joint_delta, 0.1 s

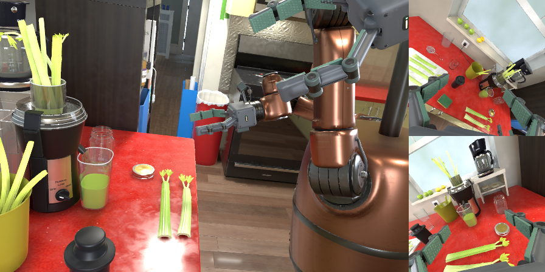R joints 96 22 -52 114 -144 69 68, 489 285 221, 58 76 -29, 77 -63 -11, 138. L joints 165 28 50 96 -109 -103 127, 124 585 512, 67 50 -55, 73 -54 40, 138. Torso joints 302. Camera -98 959 569, 57 -72 -39, -73 -66 15

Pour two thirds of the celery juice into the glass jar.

R519409451410445504507500 L501500500498500499501500
